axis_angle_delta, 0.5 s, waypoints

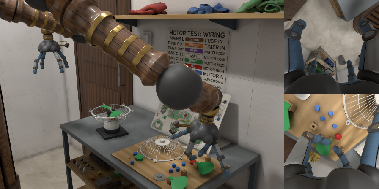R 573 -466 61, 3 18 -98, 98 -17 0, 18, tips 0 -19 163, 146 0 158, 0 19 163, -146 0 157. L 561 559 325, 0 0 -100, 0 -100 0, 195, tips 0 110 179, 110 0 179, 0 -110 179, -110 0 179. Base. Camera -330 -930 634, 73 62 -28, 64 -77 -1

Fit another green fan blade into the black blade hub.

right position: 0.1 0.0 -2.6; rotation: -0.24 -0.02 0.97 0.4; gripper: 1.8; thumb: 0.0 0.0 0.0; index: -0.1 0.0 0.1; middle: 0.0 0.1 0.0; ring: -0.1 0.0 0.0
left position: 0.0 0.0 0.0; rotation: -0.68 -0.65 0.33 0.1
base: 0.0 0.0 0.0
